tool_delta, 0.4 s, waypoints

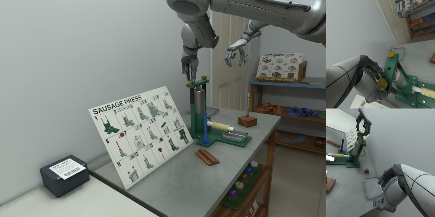R 432 149 1309, 0 100 0, -100 0 -8, 45, tips 14 20 134, 25 81 135, 7 81 135, -11 43 71. L 126 173 988, 1 100 -2, 10 -2 -99, 38, tips 14 -23 134, 26 -78 136, 7 -77 136, -11 -45 66. Base. Camera 1202, -2 30 96, 100 7 0

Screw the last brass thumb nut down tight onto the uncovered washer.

R501501499500500500499t500500500i500500500r500500500 L499499500502500402499t500499500i500500500m500499500r500501505 B500500500
